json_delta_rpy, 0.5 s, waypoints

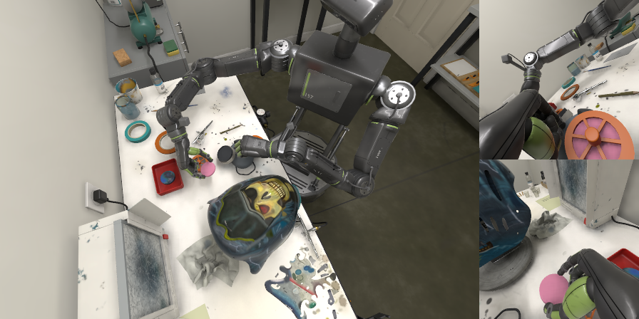R 566 -222 81, -28 65 -71, 96 19 -21, 34, tips 15 12 125, 15 79 126, 6 45 64, -10 42 58, -21 41 52. L 428 -160 70, 16 -50 -85, -25 81 -53, 0, tips 21 -44 81, 17 -50 125, 6 -43 74, -10 -41 66, -22 -39 59. Base. Camera 757 101 786, -36 -30 -88, -56 83 -5

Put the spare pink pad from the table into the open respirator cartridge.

{"right": {"position": {"x": -67.0, "y": -1.9, "z": -0.2}, "rotation": {"roll": 4.8, "pitch": 5.5, "yaw": 1.4}, "grip": 0.20, "thumb": {"thumb_x": 0.1, "thumb_y": 7.2, "thumb_z": -0.3}, "index": {"index_x": 0.4, "index_y": -7.0, "index_z": -0.4}, "middle": {"middle_x": 0.0, "middle_y": -0.1, "middle_z": 1.1}, "ring": {"ring_x": -0.4, "ring_y": 0.6, "ring_z": -0.3}, "little": {"little_x": 0.4, "little_y": 0.0, "little_z": -0.1}}, "left": {"position": {"x": 0.8, "y": -0.5, "z": -11.0}, "rotation": {"roll": 1.0, "pitch": 0.4, "yaw": 0.2}, "thumb": {"thumb_x": 0.0, "thumb_y": -0.1, "thumb_z": 0.1}, "index": {"index_x": -2.1, "index_y": -2.3, "index_z": 0.1}, "middle": {"middle_x": 0.2, "middle_y": 0.0, "middle_z": 0.4}, "ring": {"ring_x": 0.0, "ring_y": 0.0, "ring_z": -0.1}, "little": {"little_x": 0.0, "little_y": 0.0, "little_z": -0.1}}, "base": {"forward": -0.1, "left": 0.0, "turn_left": 0.0}}
